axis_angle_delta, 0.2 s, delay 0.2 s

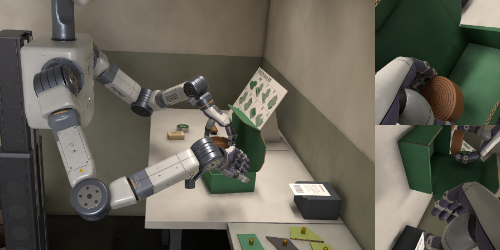R 623 -232 131, 81 10 -58, -13 99 -1, 29, tips 15 25 124, 21 69 125, 4 69 125, -12 70 121, -28 72 109. L 583 70 115, 0 0 -100, -93 37 0, 68, tips 15 -5 125, 21 -88 125, 4 -89 125, -12 -84 121, -28 -85 109. Base. Camera 348 -1442 745, 7 93 -35, 100 -6 5

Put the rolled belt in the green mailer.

right position: 0.0 0.0 0.0; rotation: 0.76 -0.29 0.58 0.1; gripper: 2.9; thumb: 0.0 -0.1 -0.1; index: 0.0 0.0 0.0; little: 0.0 0.1 0.0
left position: 1.4 -11.5 -0.4; rotation: -0.39 -0.90 -0.19 0.2; gripper: 5.3; thumb: 0.1 -2.4 -0.1; index: -0.1 1.5 -0.1; middle: 0.0 0.7 -0.1; ring: 0.0 0.0 0.0; little: 0.0 0.0 0.0
base: 0.0 0.0 0.0
